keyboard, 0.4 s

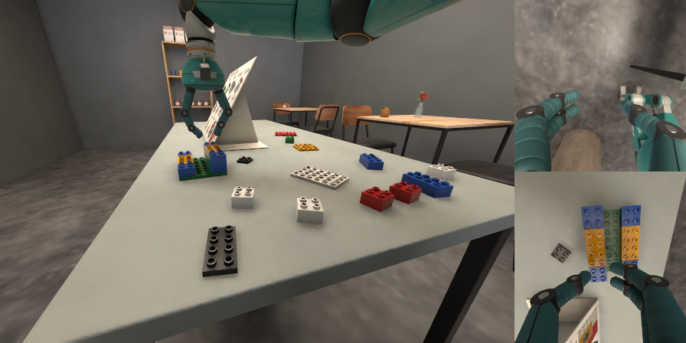R -117 67 468, -1 100 1, -94 0 -33, 26, tips 0 -22 146, 12 22 147, -12 22 147. L -457 -45 -34, 0 100 0, 91 0 42, 60, tips 0 39 145, 12 -38 147, -12 -38 147. Base. Camera 151, 0 35 94, 100 0 0

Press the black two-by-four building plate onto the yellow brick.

R> d24 s97 e4 x16 thumb 0 7 -3 index 0 -4 -2 middle 0 -4 -2
